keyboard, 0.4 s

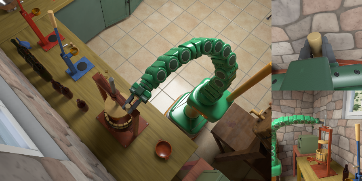R -39 806 255, -63 15 -77, -77 0 63, 24. Camera 2294, 0 92 40, 100 0 0

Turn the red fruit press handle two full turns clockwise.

> a45 s19 z20
